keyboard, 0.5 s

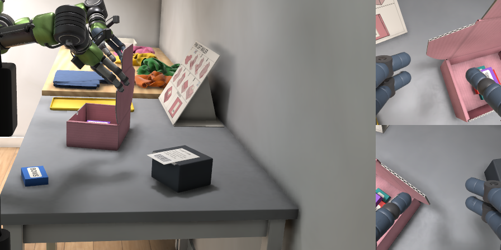R -179 274 1326, 59 70 41, 58 -1 -81, 60, tips 0 -39 146, 12 37 146, -12 38 147. L -222 271 1714, 61 71 -35, -40 -11 -91, 61, tips 0 39 145, 12 -38 147, -12 -38 147. Base. Camera 1284, 2 28 96, 100 -7 0

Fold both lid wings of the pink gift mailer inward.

L> d42 r1 w8 i4 e12 l4
